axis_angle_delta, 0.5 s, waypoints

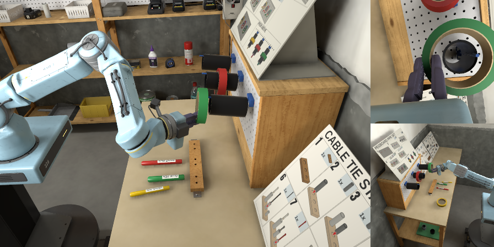R 720 -112 209, 80 59 -12, 14 0 99, 12. Camera 705 -761 643, -2 82 -57, 100 -1 -5

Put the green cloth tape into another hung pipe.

position: 5.3 -0.1 -0.8; rotation: 0.27 0.95 -0.15 0.5; gripper: 0.0
